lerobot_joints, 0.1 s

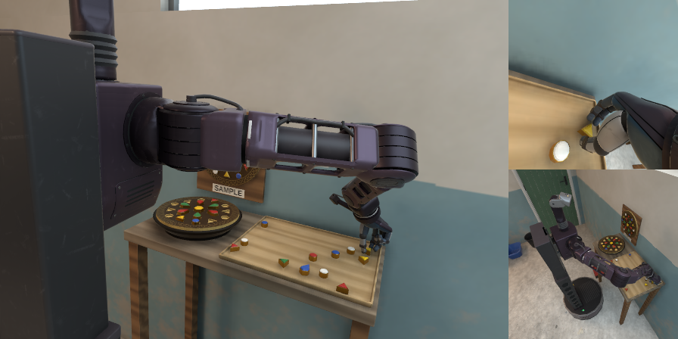R joints 92 73 -122 88 48 -44 81, 492 -476 23, 0 0 -100, 78 -63 0, 25, tips 13 21 104, 20 59 105, 5 59 105, -9 33 55, -18 32 50. Torso joints 676. Base. Camera -351 -411 422, 92 31 -25, 33 -94 7
{"j1.pos": 91.7, "j2.pos": 73.1, "j3.pos": -122.5, "j4.pos": 87.9, "j5.pos": 48.2, "j6.pos": -44.0, "j7.pos": 81.2, "grip.pos": 31, "thumb_x.pos": 12.7, "thumb_y.pos": 20.9, "thumb_z.pos": 104.4, "index_x.pos": 19.8, "index_y.pos": 58.8, "index_z.pos": 105.3, "middle_x.pos": 4.9, "middle_y.pos": 58.8, "middle_z.pos": 105.1, "ring_x.pos": -8.6, "ring_y.pos": 33.5, "ring_z.pos": 55.0, "little_x.pos": -18.2, "little_y.pos": 32.5, "little_z.pos": 49.8, "t1.pos": 675.9, "forward.pos": 0.0, "left.pos": 0.0, "turn_left.pos": 0.0}

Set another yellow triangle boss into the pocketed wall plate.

{"j1.pos": 91.4, "j2.pos": 73.0, "j3.pos": -122.4, "j4.pos": 87.7, "j5.pos": 48.0, "j6.pos": -43.7, "j7.pos": 81.4, "grip.pos": 26, "thumb_x.pos": 12.7, "thumb_y.pos": 22.7, "thumb_z.pos": 104.5, "index_x.pos": 19.8, "index_y.pos": 57.2, "index_z.pos": 105.3, "middle_x.pos": 4.9, "middle_y.pos": 57.9, "middle_z.pos": 104.7, "ring_x.pos": -8.6, "ring_y.pos": 34.5, "ring_z.pos": 55.1, "little_x.pos": -18.1, "little_y.pos": 32.5, "little_z.pos": 49.8, "t1.pos": 675.9, "forward.pos": -0.1, "left.pos": -0.1, "turn_left.pos": 0.0}
